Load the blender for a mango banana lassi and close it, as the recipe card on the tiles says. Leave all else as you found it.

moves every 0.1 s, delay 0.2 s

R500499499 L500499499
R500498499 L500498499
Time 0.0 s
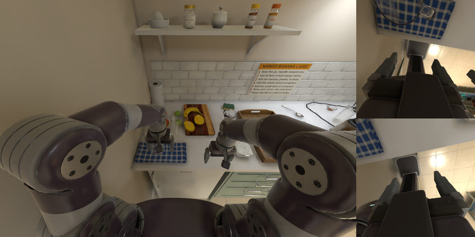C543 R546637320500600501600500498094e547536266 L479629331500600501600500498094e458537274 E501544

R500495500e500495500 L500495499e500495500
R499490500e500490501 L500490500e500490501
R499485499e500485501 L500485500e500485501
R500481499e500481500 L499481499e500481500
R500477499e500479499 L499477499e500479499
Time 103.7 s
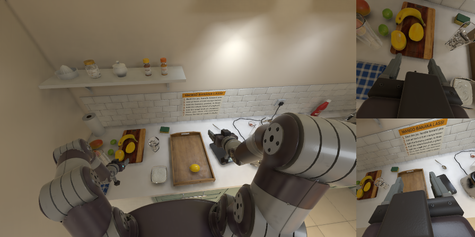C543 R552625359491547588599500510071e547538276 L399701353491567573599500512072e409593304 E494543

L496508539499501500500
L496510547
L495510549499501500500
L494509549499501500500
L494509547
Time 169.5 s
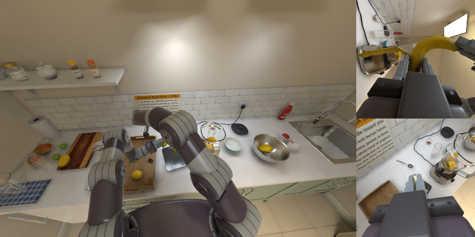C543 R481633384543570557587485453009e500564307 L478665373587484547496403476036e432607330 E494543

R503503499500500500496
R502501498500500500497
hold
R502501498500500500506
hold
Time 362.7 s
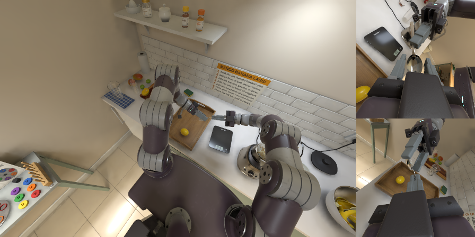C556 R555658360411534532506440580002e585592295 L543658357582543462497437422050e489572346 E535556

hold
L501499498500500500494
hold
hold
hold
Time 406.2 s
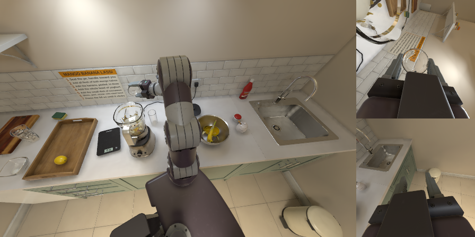C551 R659620229578547541547500412051e569541204 L433612391409527530474404509065e497546326 E562552

L511520526486511502500
L512521526486511503500
L512523525486511503500
L511523524486510502500
L511524523485511502500
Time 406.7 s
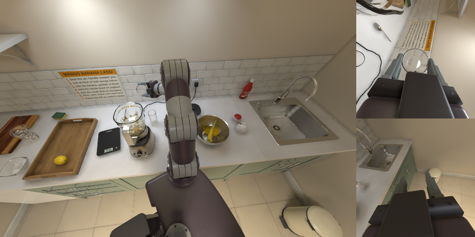C551 R659620229578547541547500412051e569541204 L439623407414533540484410540065e497554337 E562552

L511525522486511502500
L511525522486511503500
L512525521486511503500
L511526521487512503500
L511527520487512502500
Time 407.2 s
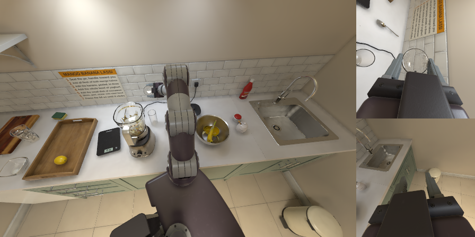C551 R659620229578547541547500412051e569541204 L445637420421541545498424565065e498563347 E562552

L511526519487512502500
L511526519487512503500
L511528518487513503500
L511528517488513503500
L511528516488513503500
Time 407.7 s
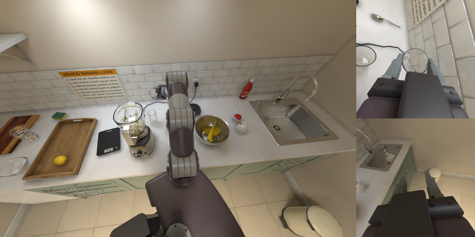C551 R659620229578547541547500412051e569541204 L451653432428550549518445581065e498574355 E562552

L510528515488513503500
L509528514488513504500
L508529512488513504500
L507530511489513503500
L507530509489514503500
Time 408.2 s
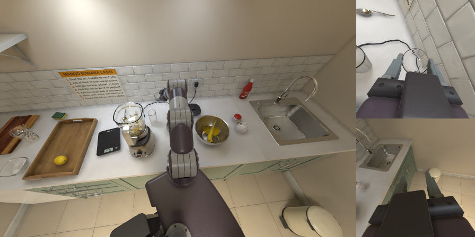C551 R659620229578547541547500412051e569541204 L456669441437558552541468585065e498587362 E562552

L506531506489514504500
L504531504489514504500
L502531502489514504500
L502531500490513503500
L501527499494507502500
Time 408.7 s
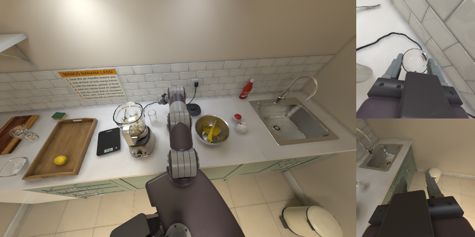C551 R659620229578547541547500412051e569541204 L460689447447567553566493575065e497604366 E562552

L499524498
L500522499
L500522499
L500522499
L499520498
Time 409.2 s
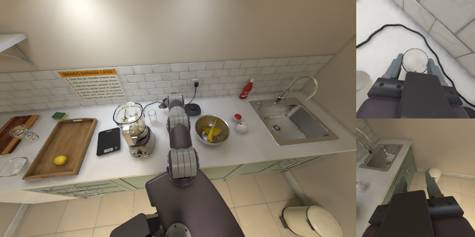C551 R660620229578547541547500412051e569541204 L460703447450570552572500569065e496617366 E562552

L499511498
L500503499
L500499499
hold
hold
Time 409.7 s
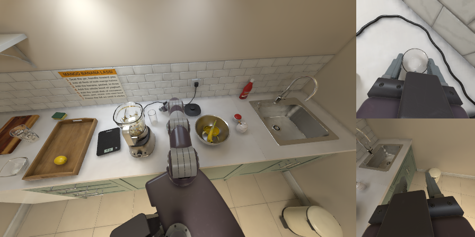C551 R660620229578547541547500412051e569541203 L460711447450569552572500569065e496624365 E562552

L500500498
L500502498
L500503499
L500503499
L499503499500501500500
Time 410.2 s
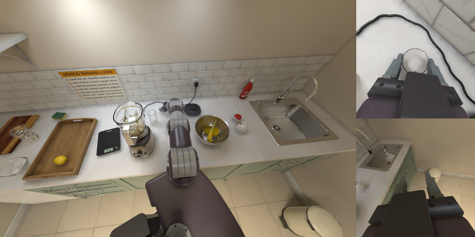C551 R660620229578547541547500412051e569541204 L460711447450569552572500569065e496625365 E562552

L500498498500500500500
hold
hold
hold
hold
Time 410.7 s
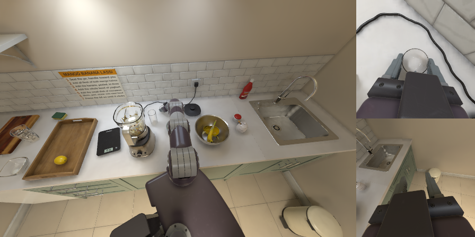C551 R659620229578547541547500412051e569541204 L460712447450569552572500569065e496626365 E562552

hold
L500499499500501500525
hold
L499499499
hold
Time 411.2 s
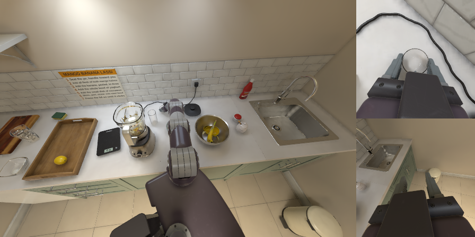C551 R660620229578547541547500412051e569541204 L460712447450570552572500569083e496626365 E562552

hold
hold
L500497498
L501487498
L501475497
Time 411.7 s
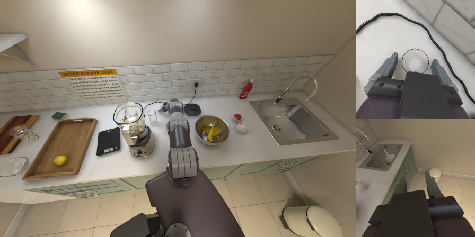C551 R660620229578547541547500412051e569541204 L460712447450570552573500569090e496626365 E562552

L500466495
L499462493
L497456491
L495451488
L494449487
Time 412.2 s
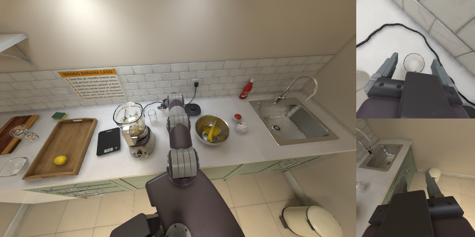C551 R660620229578547541547500412051e569541204 L461699446451569553573500569090e496610366 E562552

L494448487
L494448487
L494448487
L494448487500500499500
L494450488
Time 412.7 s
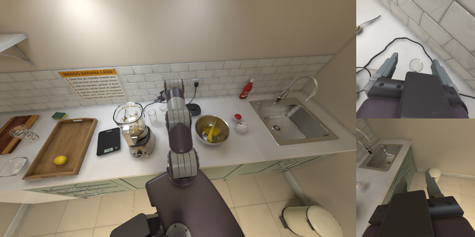C551 R660620229578547541547500412051e569541204 L458672440451569553573500568090e495583360 E562552

L496468492
L499488496
hold
hold
hold
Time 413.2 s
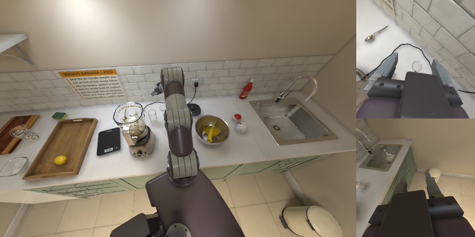C551 R659620229578547541547500412051e569541204 L456653437452570553573499568090e494568353 E562552

hold
L500498497
hold
hold
hold
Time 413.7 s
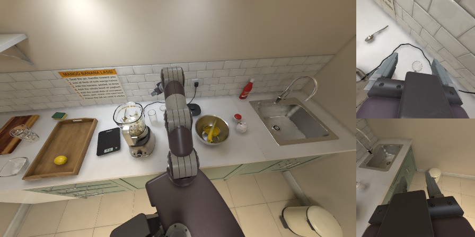C551 R660620229578547541547500412051e569541204 L456653436451570553573499568090e494568353 E562552

hold
B497501500
L500498498 B493503500
B489505500
L497499498500500500500 B485506500
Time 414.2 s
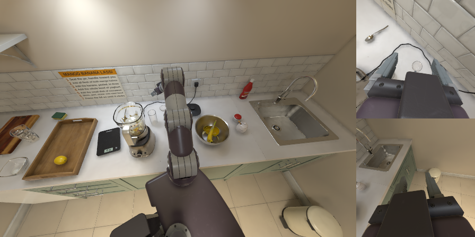C551 R659620229578547541547500412051e569541203 L456653436451570553573499568090e493568353 E562552

B480508500
B476509500
B473511500
B469512500
B465514499
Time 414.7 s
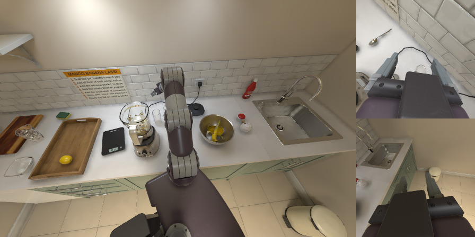C551 R659620229578547541547500412051e568541203 L456653436451570553573500568090e493568353 E562552

B462515499
B459517500
B455518500
B452519500
B449520500
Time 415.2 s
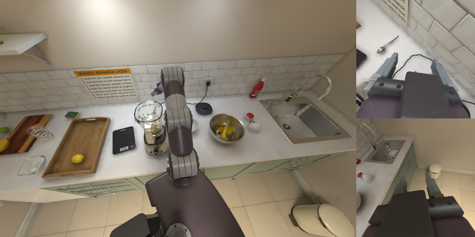C551 R659620229578547541547500412051e566541203 L456653436451570553573500568090e491568352 E562552

B446522499
B444522499
B442523500
B440524500
B438525499
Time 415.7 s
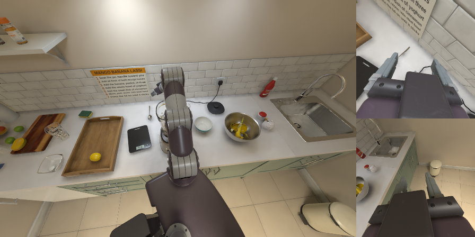C551 R659620229578547541547500412051e569541204 L456653436451570553573499568090e494568353 E562552

B436526499
B434526500
B433527500
B432527499
B432527499
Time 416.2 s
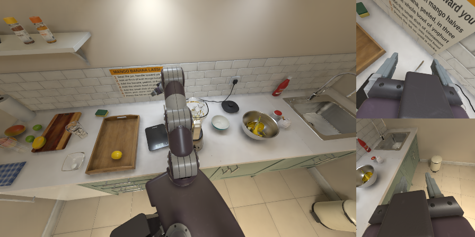C551 R659620229578547541547500412051e569541204 L456653436451570553573500568090e494568353 E562552

B431527500
B431528500
B431528499
B430528499
B431527500
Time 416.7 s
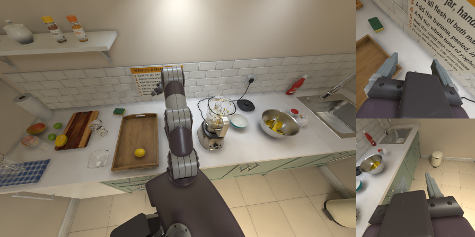C551 R660620229578547541547500412051e569541204 L456653436451570553573499568090e494568353 E562552

B432527500
B433527499
B435526499
B436525500
B438525500
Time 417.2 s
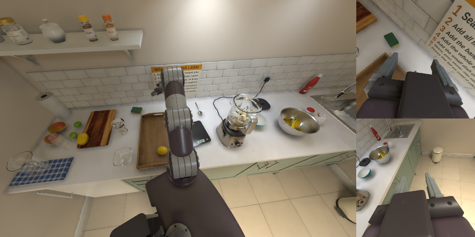C551 R660620229578547541547500412051e569541204 L456653436451570553573499568090e494568353 E562552

B440524499
B442523499
B444523500
B447522500
B450520500
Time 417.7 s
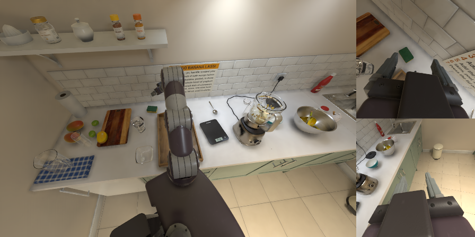C551 R660619229578547541547500412051e570541204 L456653436451570553573499568090e494568353 E562552

B452519500
B456517499
B459516499
B462515500
B466514500
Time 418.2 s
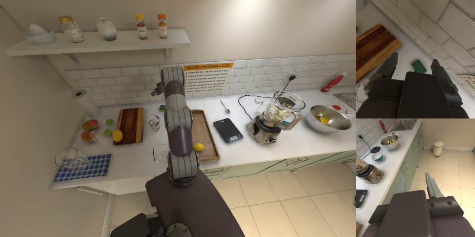C551 R660619229578547541547500412051e570541204 L456653436451570553573499568090e495568353 E562552

B469512500
B473511500
B477509500
B482507500
B485506500
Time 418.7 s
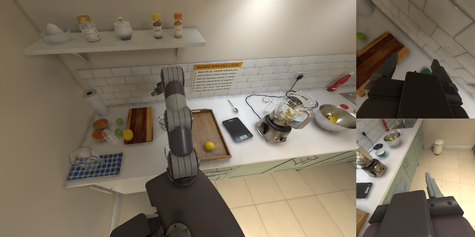C551 R660619229578546541547500412051e570541204 L456653436451570553573499568090e495568353 E562552

B489505500
B493503499
hold
hold
hold
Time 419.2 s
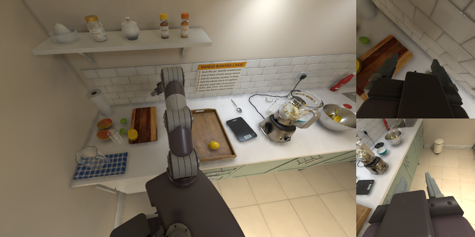C551 R660619229578546541547500412051e570541204 L456653436451570553573499568090e495568353 E562552

hold
hold
hold
hold
hold
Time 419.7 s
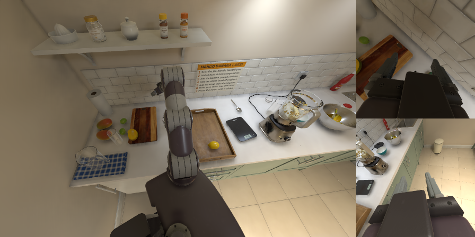C551 R659620229578547541547500412051e569541204 L456653436451570553573500568090e494568353 E562552

hold
hold
hold
hold
hold
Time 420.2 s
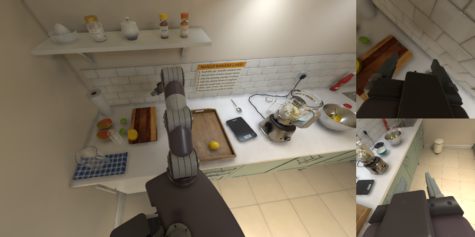C551 R659620229578547541547500412051e569541204 L456653436451570553573499568090e494568353 E562552

hold
hold
hold
hold
hold
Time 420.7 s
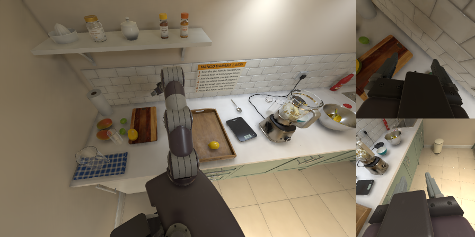C551 R659620229578547541547500412051e569541204 L456653436451570553573499568090e494568353 E562552

hold
hold
hold
hold
hold
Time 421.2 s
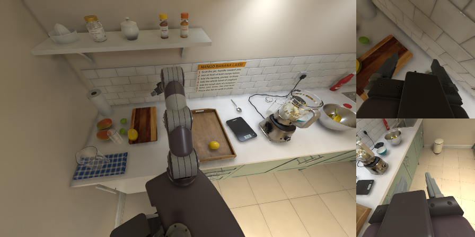C551 R659620229578547541547500412051e569541204 L456653436451570553573499568090e494568353 E562552

hold
hold
hold
hold
hold
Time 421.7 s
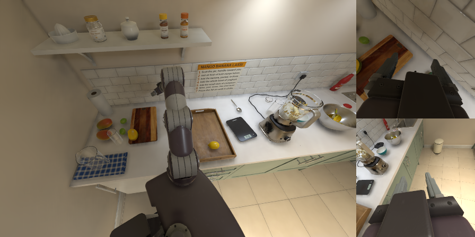C551 R659620229578547541547500412051e569541204 L456653436451570553573499568090e494568353 E562552

hold
hold
hold
hold
hold
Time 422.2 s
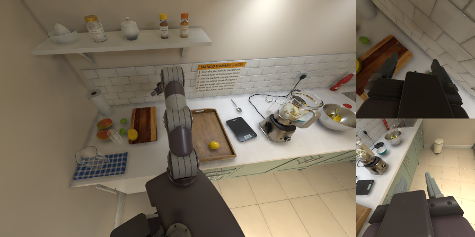C551 R659620229578547541547500412051e569541204 L456653436451570553573499568090e494568353 E562552

hold
hold
hold
hold
hold
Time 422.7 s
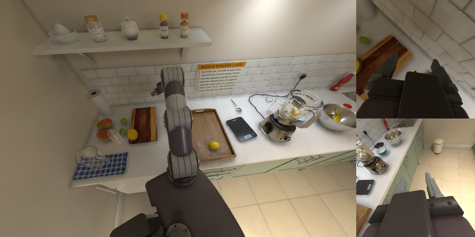C551 R659620229578547541547500412051e569541204 L456653436451570553573499568090e494568353 E562552

hold
hold
hold
hold
hold
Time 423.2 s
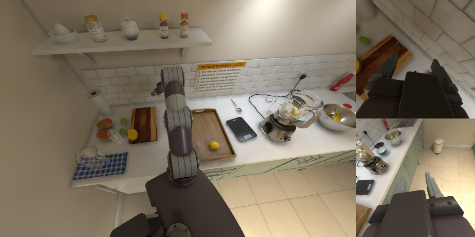C551 R659620229578547541547500412051e569541204 L456653436451570553573499568090e494568353 E562552

hold
hold
hold
hold
hold
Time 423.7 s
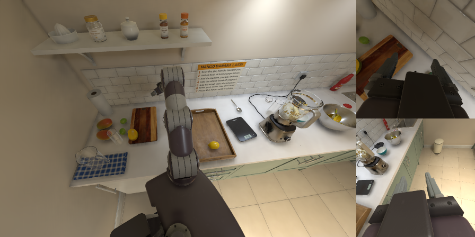C551 R659620229578547541547500412051e569541204 L456653436451570553573499568090e494568353 E562552

hold
hold
hold
hold
hold
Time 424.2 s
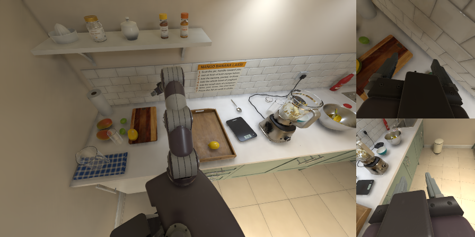C551 R659620229578547541547500412051e569541204 L456653436451570553573499568090e494568353 E562552

hold
hold
hold
hold
hold
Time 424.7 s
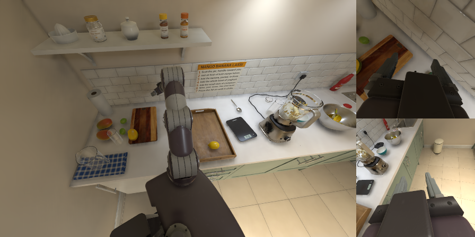C551 R659620229578547541547500412051e569541204 L456653436451570553573499568090e494568353 E562552

hold
hold
hold
hold
hold
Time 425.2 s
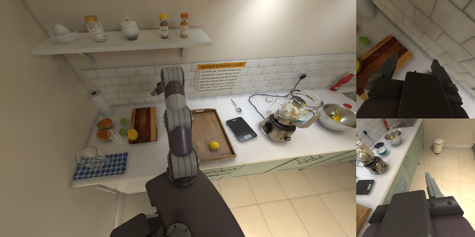C551 R659620229578547541547500412051e569541204 L456653436451570553573499568090e494568353 E562552

hold
hold
hold
hold
hold
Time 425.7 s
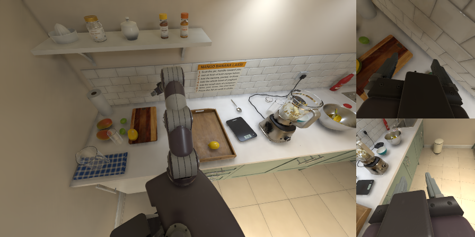C551 R659620229578547541547500412051e569541204 L456653436451570553573499568090e494568353 E562552

hold
L488507483499501500500
L476514468497501501500
L471516463496501500500
L471516463496501500500
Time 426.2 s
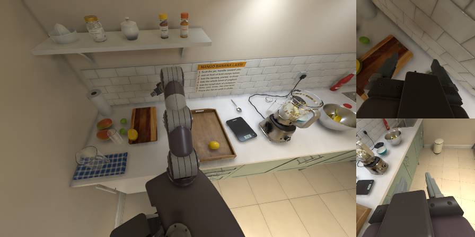C551 R659620229578547541547500412051e569541203 L454654433451570552573500568090e492567352 E562552

L473516463497501500500
L474515464497501500500
L474515464496501500500
L475515463496501500500
L475515463497501500500
